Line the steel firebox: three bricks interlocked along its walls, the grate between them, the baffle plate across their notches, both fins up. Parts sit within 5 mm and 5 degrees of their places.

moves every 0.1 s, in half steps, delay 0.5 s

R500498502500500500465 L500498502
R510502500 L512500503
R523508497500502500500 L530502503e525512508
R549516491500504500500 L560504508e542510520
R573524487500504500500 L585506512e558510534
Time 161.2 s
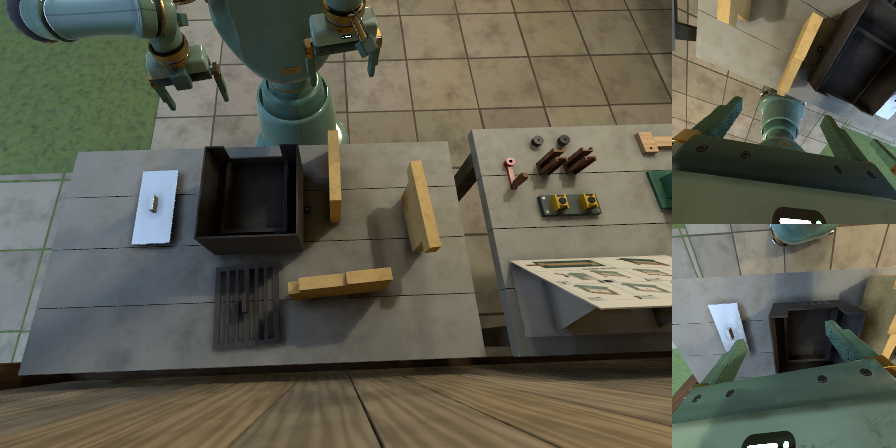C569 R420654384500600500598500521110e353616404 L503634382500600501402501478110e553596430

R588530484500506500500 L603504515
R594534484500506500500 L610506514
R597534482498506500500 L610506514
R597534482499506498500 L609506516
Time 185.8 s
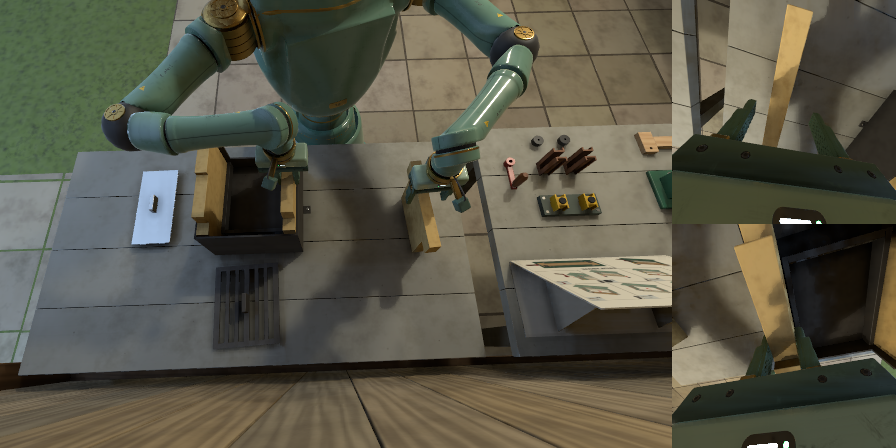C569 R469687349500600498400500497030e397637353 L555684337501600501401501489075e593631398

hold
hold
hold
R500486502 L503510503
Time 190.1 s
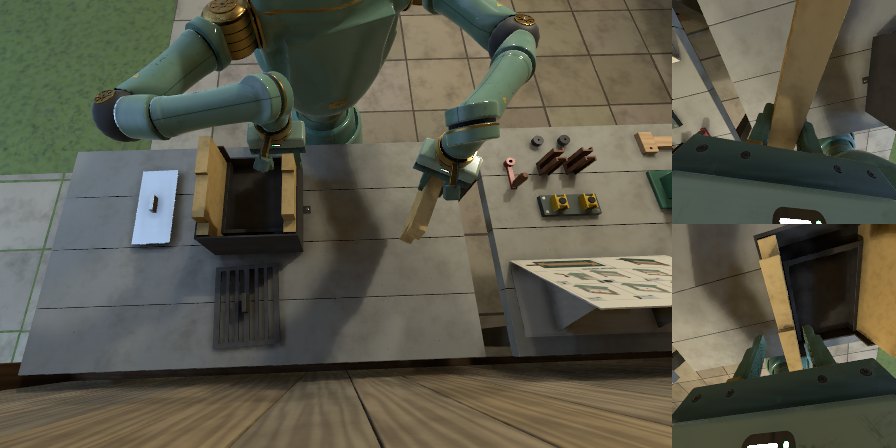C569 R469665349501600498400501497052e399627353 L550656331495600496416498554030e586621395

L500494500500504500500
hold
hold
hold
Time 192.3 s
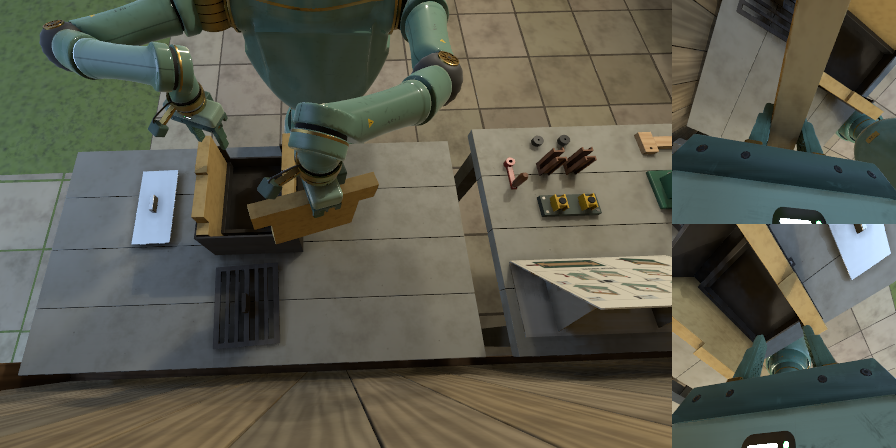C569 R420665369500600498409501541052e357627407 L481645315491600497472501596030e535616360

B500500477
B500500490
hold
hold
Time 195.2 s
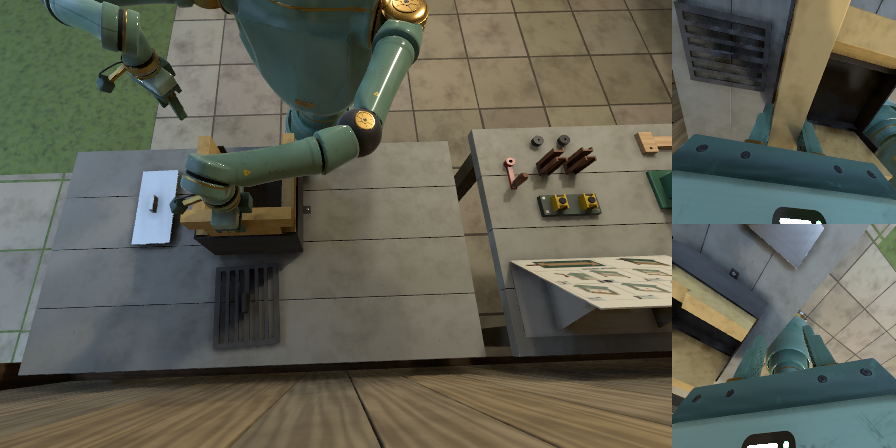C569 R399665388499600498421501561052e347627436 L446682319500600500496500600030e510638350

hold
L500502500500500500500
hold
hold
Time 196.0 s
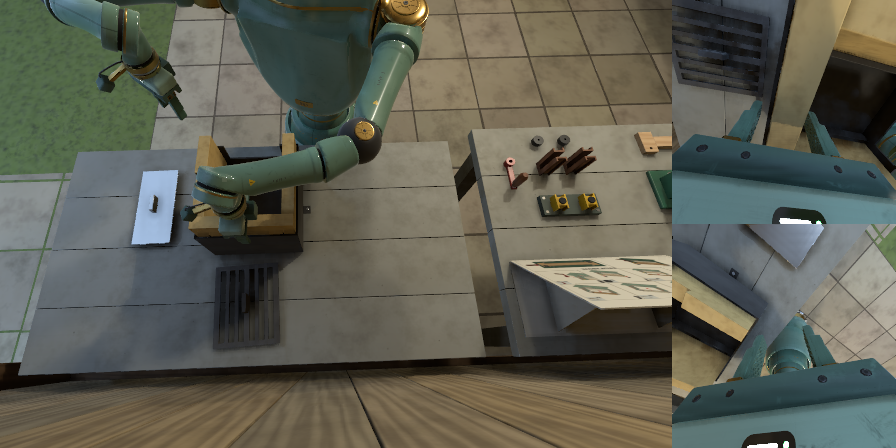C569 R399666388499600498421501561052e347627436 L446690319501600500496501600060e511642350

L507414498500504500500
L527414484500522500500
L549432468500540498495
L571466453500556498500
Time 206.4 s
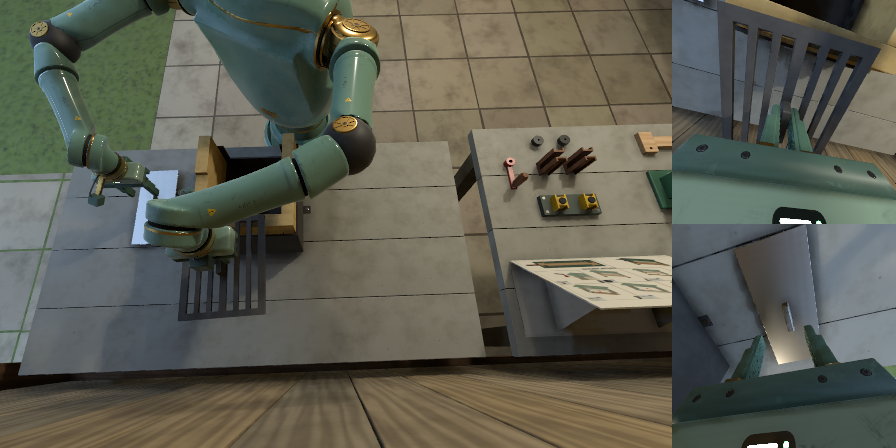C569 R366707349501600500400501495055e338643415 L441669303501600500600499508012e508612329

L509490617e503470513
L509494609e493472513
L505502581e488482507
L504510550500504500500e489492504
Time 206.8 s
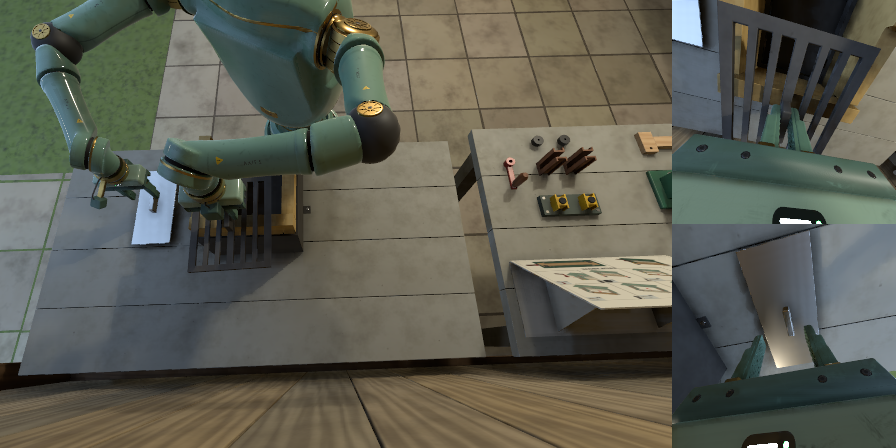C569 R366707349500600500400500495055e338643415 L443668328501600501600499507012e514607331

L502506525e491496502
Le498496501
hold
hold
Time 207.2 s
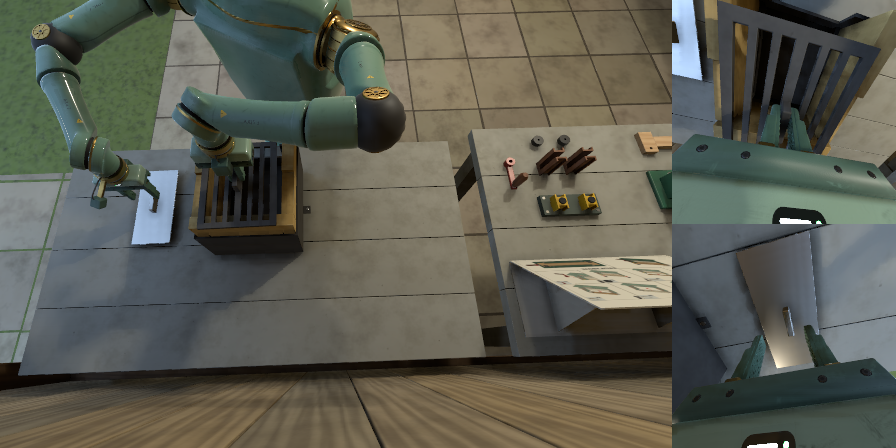C569 R366707349500600499400500495055e338643415 L444669347501600501600499506012e513602333

hold
hold
L499496512498500501500
L499502520496500501500
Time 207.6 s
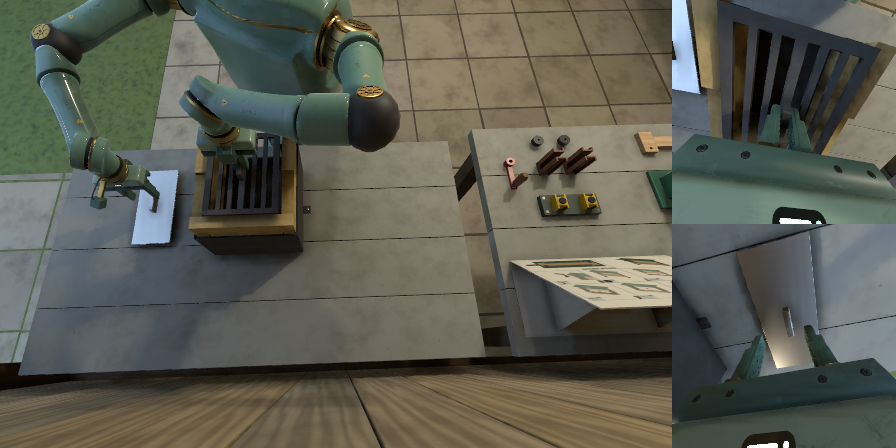C569 R366707349500600499400500495055e338643415 L444672351501600501600499505012e512603333

L500514518
L501526506
L501540496
L502550492
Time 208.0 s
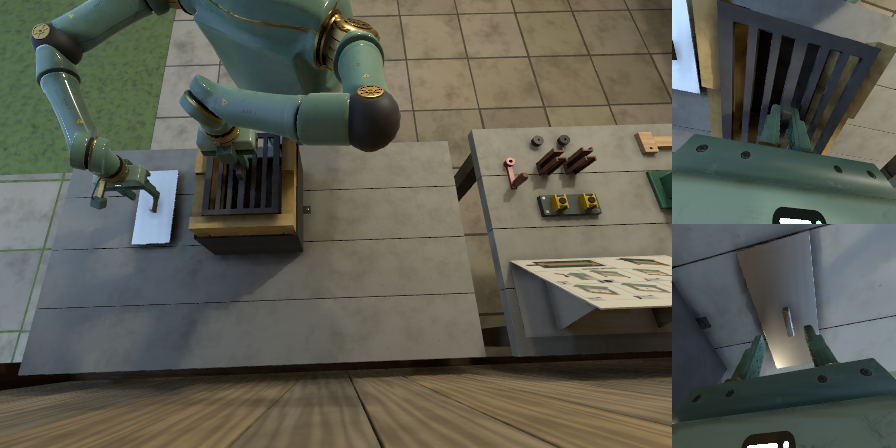C569 R366707349500600500400500495055e338643415 L444672352501600501600499505012e512603333

L501552494
L502552500e490530489
L501558502e488532489
L501560504e484540490
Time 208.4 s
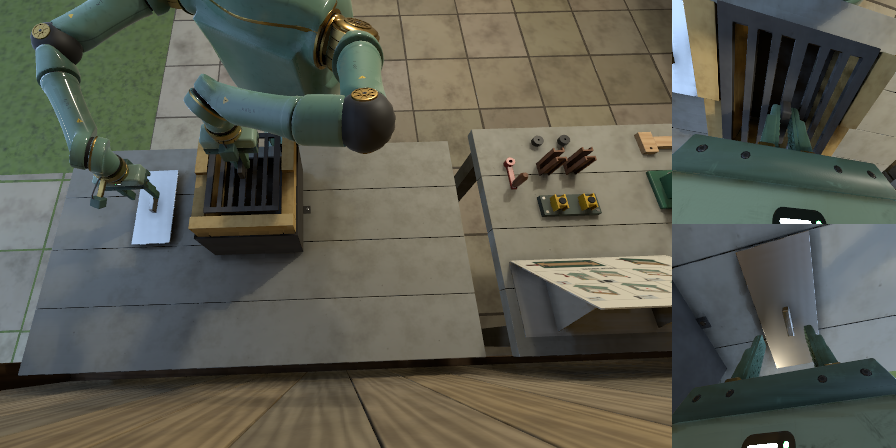C569 R366707349500600499400500495055e338643415 L444679354501600500600499504012e510606331

L503556505e485538492
L503550505e489536493
L501536502e491528496
L500520502e492516498
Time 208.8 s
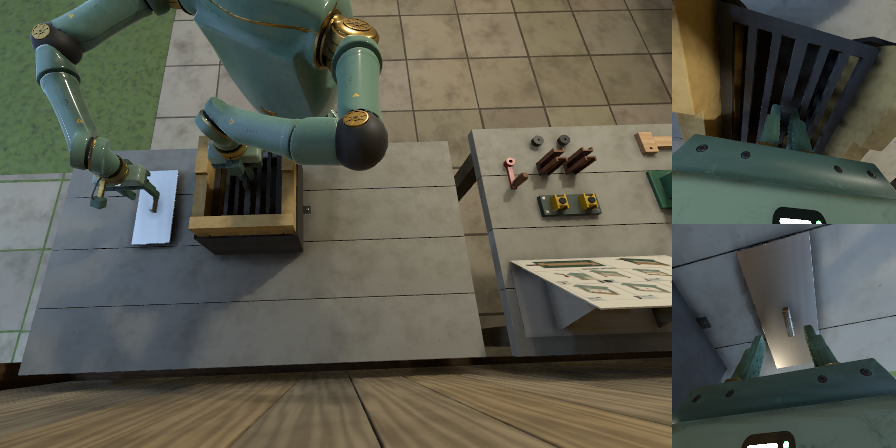C569 R366708349500600499400500495055e337644415 L444691353500600500600500505012e507615328

L501504502e498504500
L503504503500500500528e500498500
L501504502
hold
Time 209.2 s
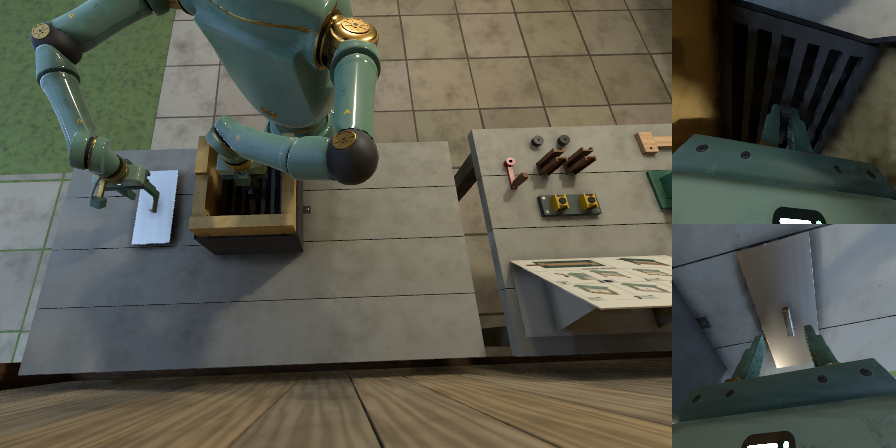C569 R366707349500600500400500495055e338643415 L444705353501600500600499505012e505623327

hold
hold
hold
R498514500 L502482500
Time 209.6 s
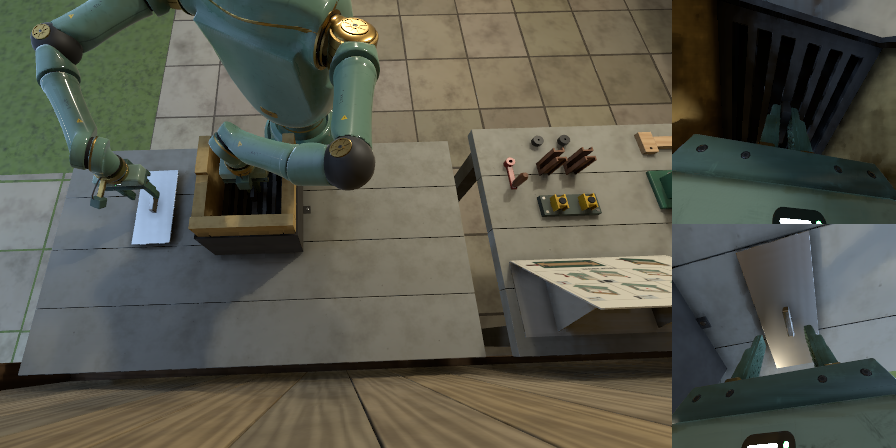C569 R366707349500600499400500495055e338643415 L444707353501600500600499504026e504624326

R496532499 L502462500
R496552499 L500436500
R494560499 L500416500
R498554500 L500402500
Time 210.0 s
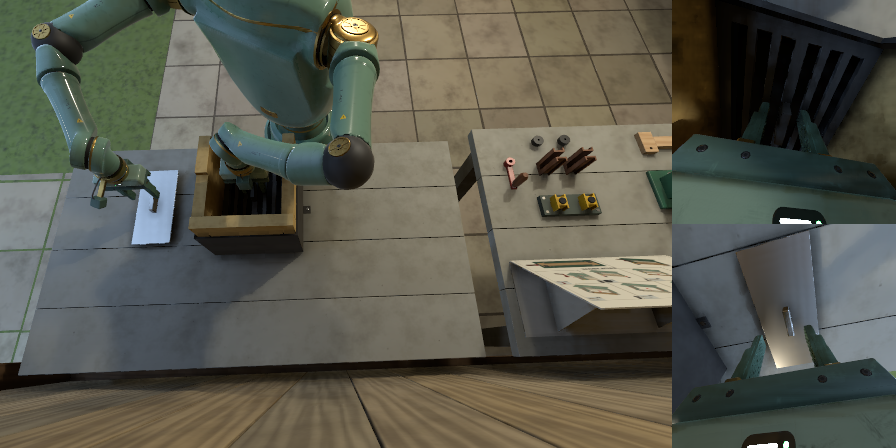C569 R366707349500600499400500495055e338643415 L444707354501600500600499505040e504624326

R500534502498500500477 L501398502
R500516502 L500398502
R500506502500500502460 L500406502
R500500500500500502468 L500426500
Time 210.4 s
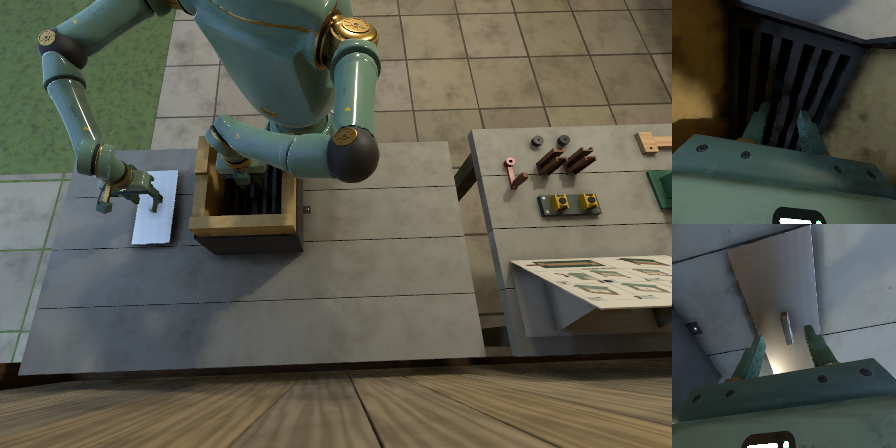C569 R365719349500600500400500495055e339649415 L444693353501600499600499505040e507616328

R504500501500500500500 L502450500
L500474500
L500490500
hold
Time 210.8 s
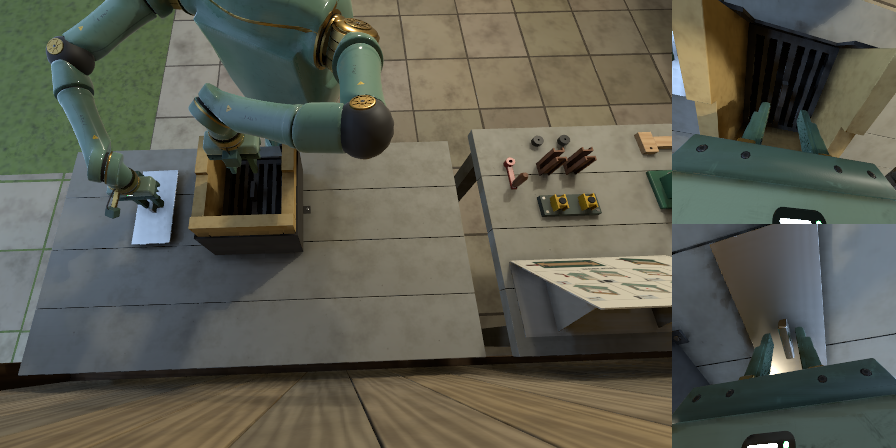C569 R364722349500600499400500495012e340652415 L444675353500600499600500505040e511604332

hold
hold
R502482500 L511498488
R504460499 L525498471
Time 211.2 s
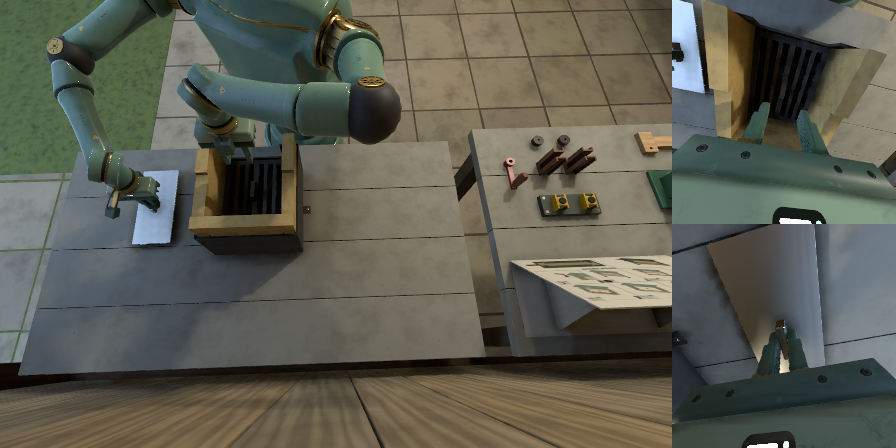C569 R364722349499600499400499495012e340652415 L444668353501600500600499505040e512600334

R507424496498496500500 L547496452
R515394497498492500500 L564496437
R523382497500488500500 L575496429e584522510
R534386496500482500500 L577498428
R541388493500478500500 L581496429
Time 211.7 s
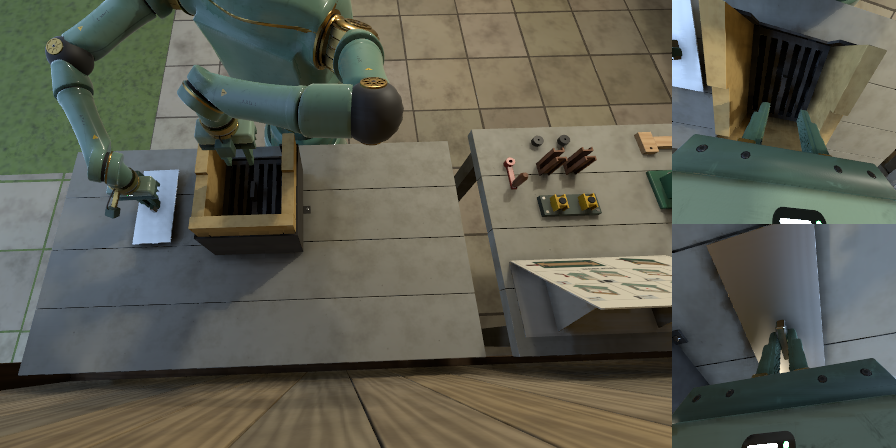C569 R365718348500600499400500495012e339650415 L447668349501600500600499505040e515601334

R543390494500478500500 L584496432
R545388494498478500500 L589496437
R547390493498474500500 L592496442
R553396492500470500500 L592496442
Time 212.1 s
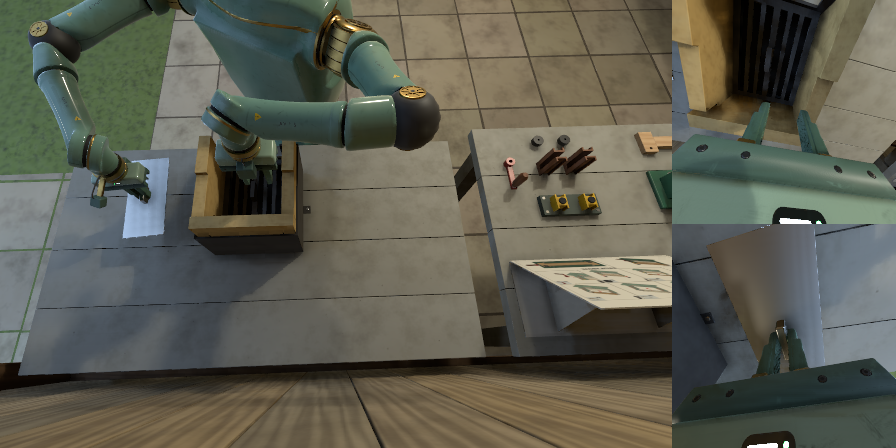C569 R369699348500600500401500486012e339638413 L460667336500600500600500504040e532606335

R562404490500466500500 L591496439
R579428488498458500500 L589496437
R595452488498448500500 L587496437
R604474488500442500500 L585496438
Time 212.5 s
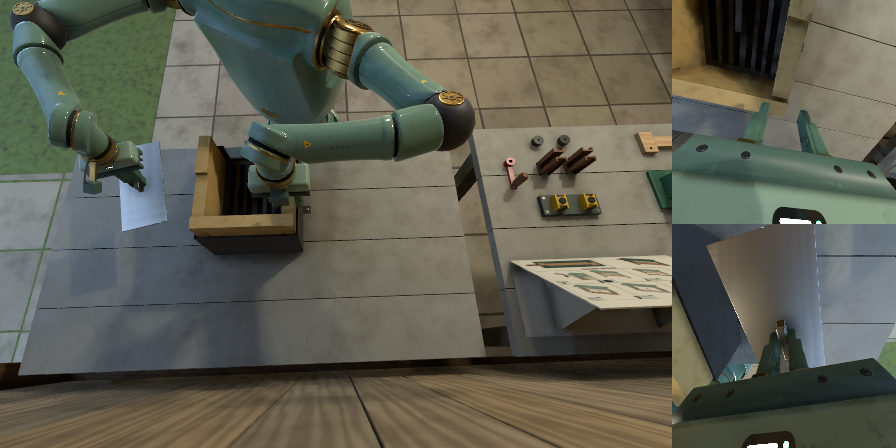C569 R379675347500600499406500466012e342625410 L480667321500600501600500504040e548614340

R608482487500442500500 L578496441e519512515
R610488487498440500500 L561496453e510504509
R608490487498440500500 L540496469
R606492486499440498500 L522496485
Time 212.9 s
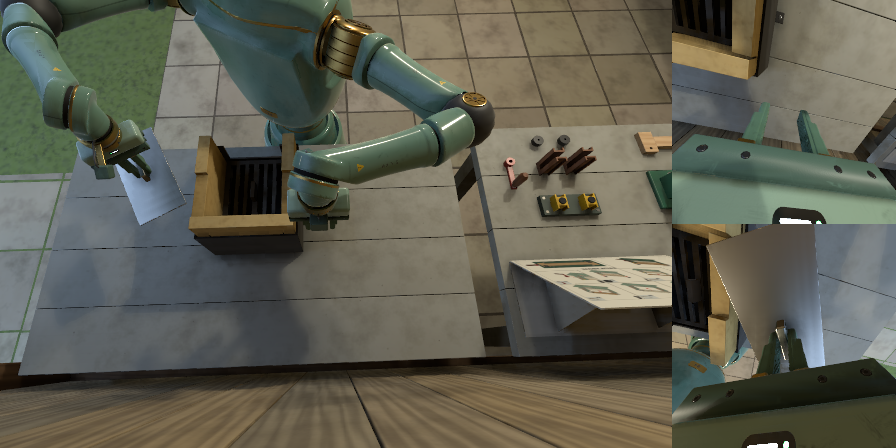C569 R394664344500600500419500441012e352616403 L496666310500600501600500504040e558621346

R608494487499440498500
R606498486498442500500
R597502488500446500500
R570508490500462500500
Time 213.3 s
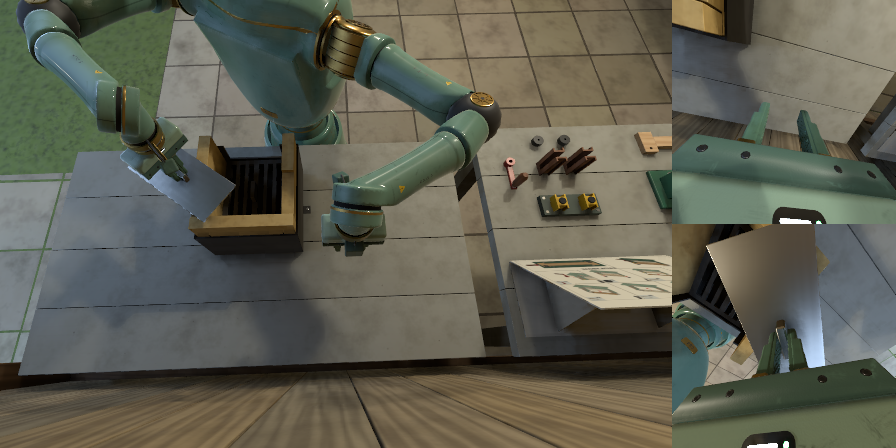C569 R419662341500600500457500410012e367613394 L509666299500600501600500504040e561622348

R542514496498478500500
R517508498
R502500500498498500500
R498494501500500500500
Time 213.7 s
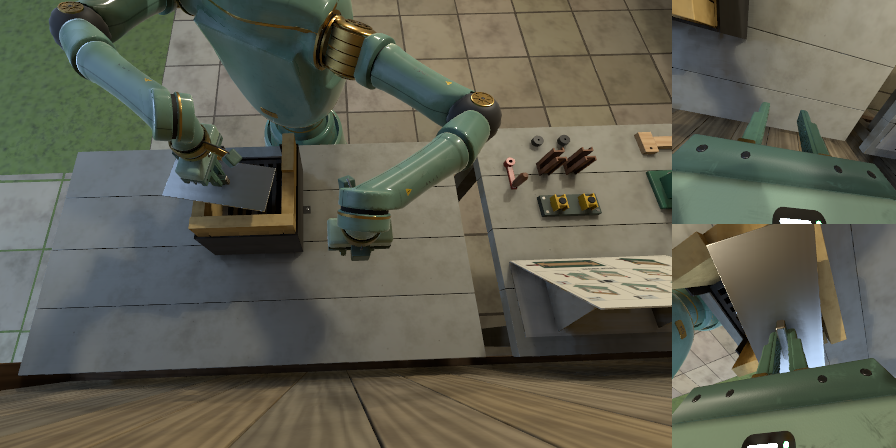C569 R438663338501600501493501400012e386613387 L510666299500600501600500504040e561623348

hold
R500492502
hold
hold
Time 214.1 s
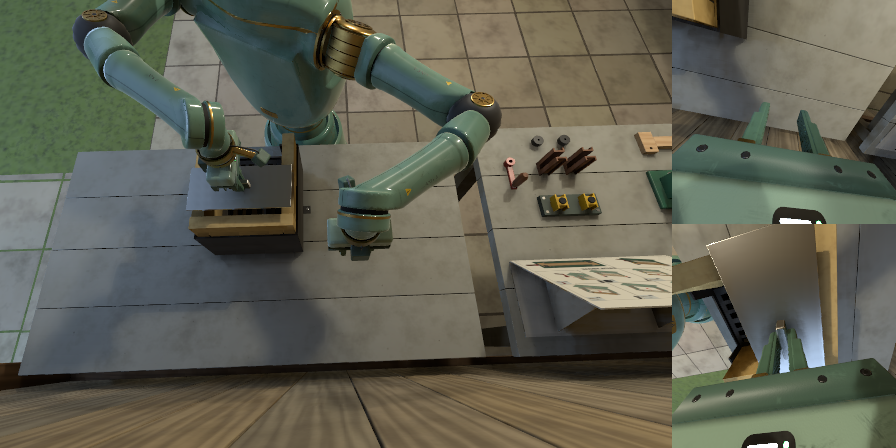C569 R444666337501600500503500400012e391614386 L510666299500600500600500504040e561623348

hold
L500498502
hold
R499492504
Re496508499
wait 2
R500504502
R500516502498500501500 L500498502
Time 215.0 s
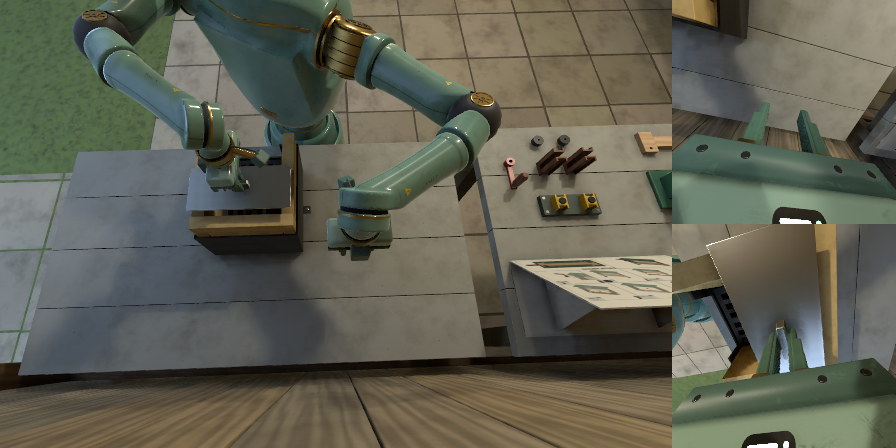C569 R443666337501600500503500400012e390614386 L510666299500600500600500504040e561623348

R499522504
R499520504
R500518502
R500514502
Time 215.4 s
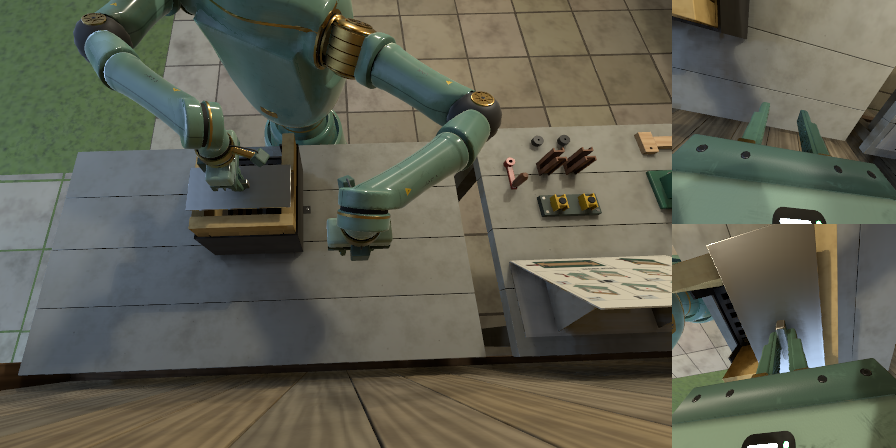C569 R443667337501600500503500400012e390616386 L510666299500600500600500504040e561622348

R501512502
R501508502
R501504502
R500504502500500500528
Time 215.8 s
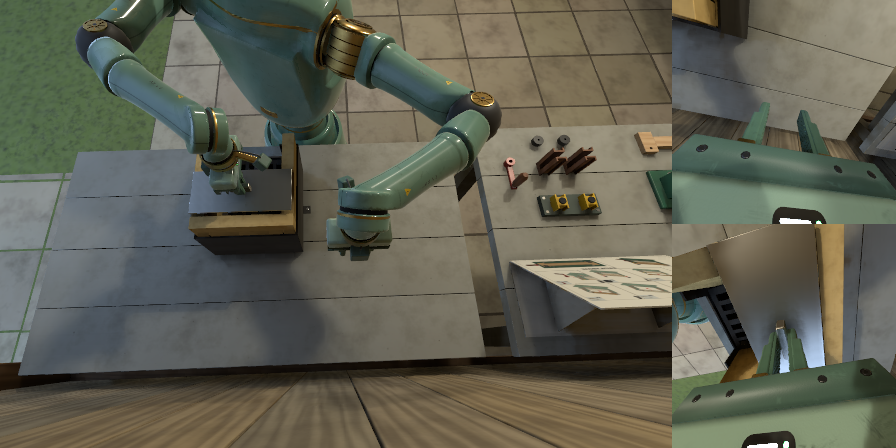C569 R443672337500600499503499400012e389620385 L510666299500600500600500504040e561622348

hold
R500502502
hold
hold
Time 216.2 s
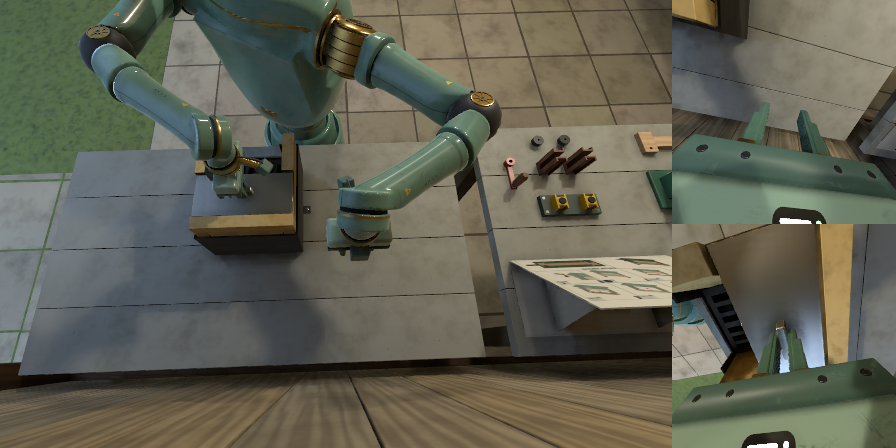C569 R443676337500600499503499400012e389621385 L510666299500600500600500504040e561622348

hold
R500480502 L500498502
R500458502
R500430500
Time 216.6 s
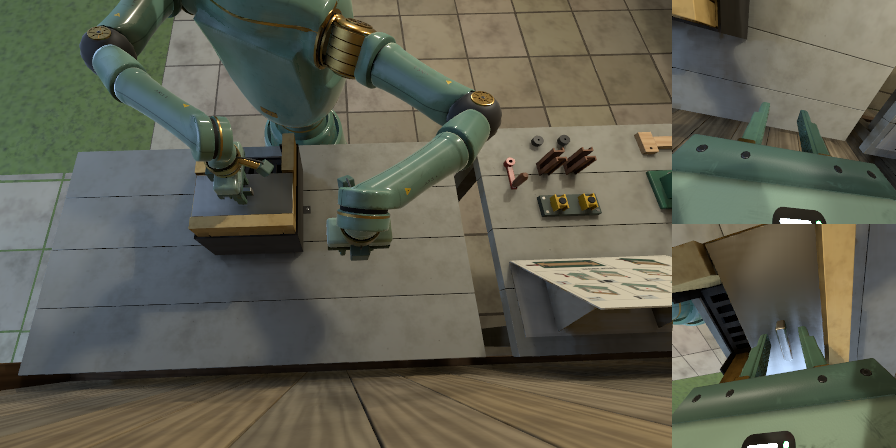C569 R443676337500600500503500400040e389621385 L510666299500600500600500504040e561622348

R500408502
R501396502
R501400502
R502420500
R500444500
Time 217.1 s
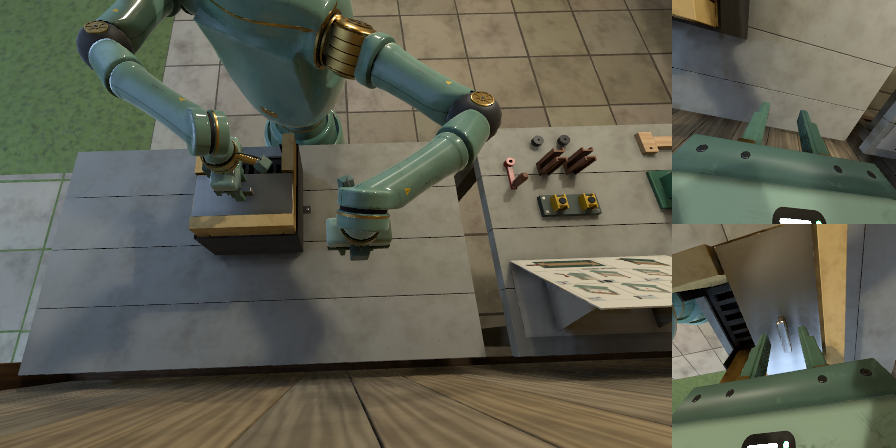C569 R443669337500600499503499400040e390617386 L510666299500600500600500504040e561622348

R500472502
hold
R500498502
hold
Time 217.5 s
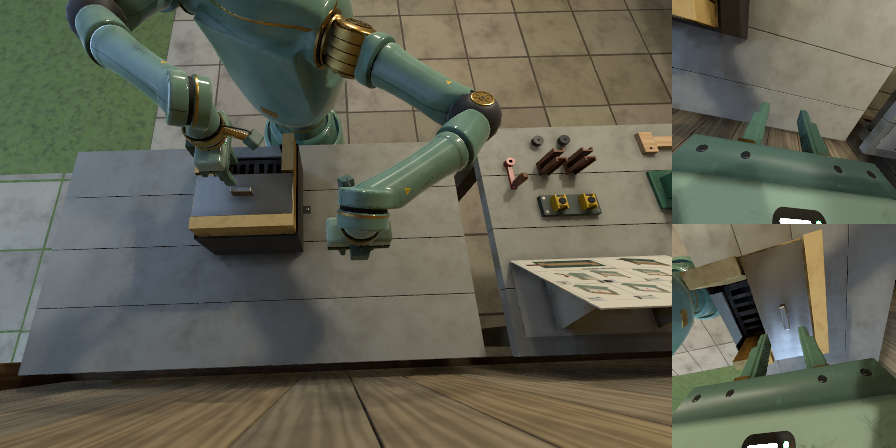C569 R444647337500600499503499400040e394605389 L510666299500600500600500504040e561622348

hold
hold
hold
hold
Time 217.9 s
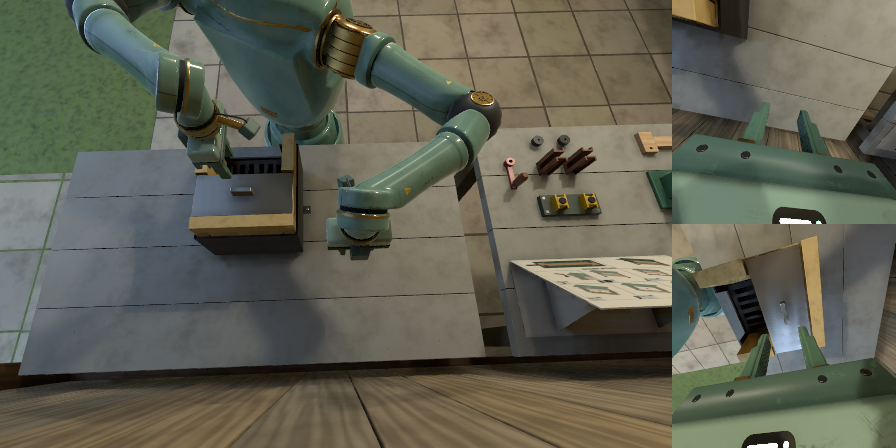C569 R444645338500600499503499400040e395603390 L510666299500600500600500504040e561622348

hold
hold
hold
hold
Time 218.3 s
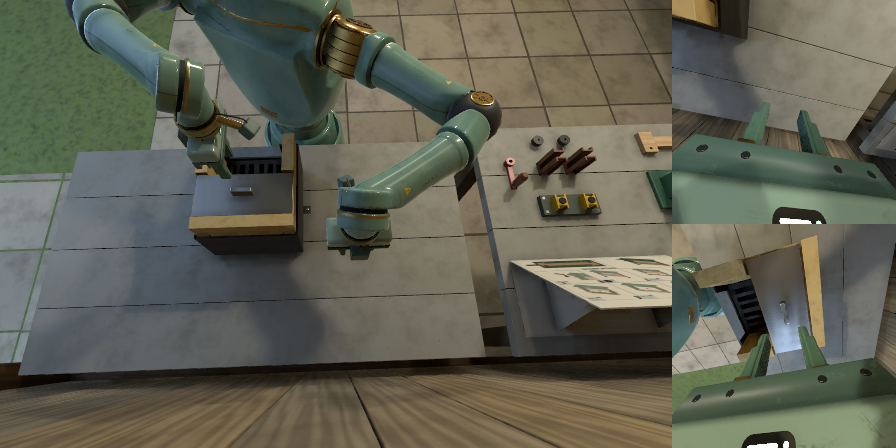C569 R444645338500600499503499400040e395603390 L510666299500600500600500504040e561622348

hold
hold
hold
hold
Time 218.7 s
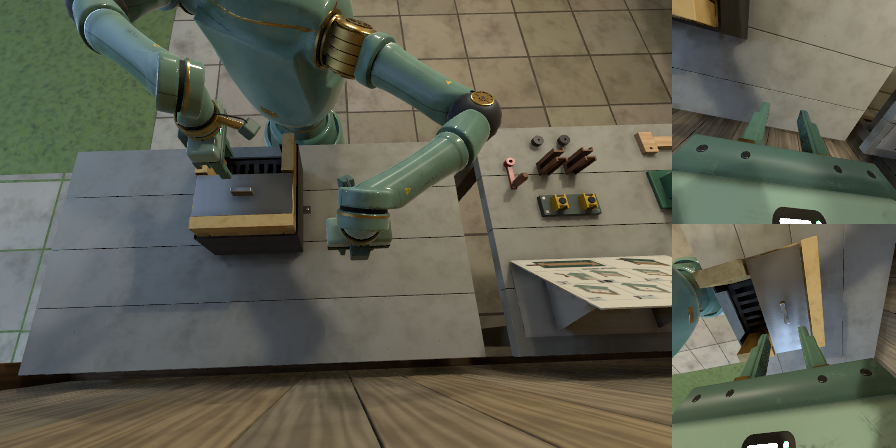C569 R444645338500600499503499400040e395603390 L510666299500600500600500504040e561622348

done
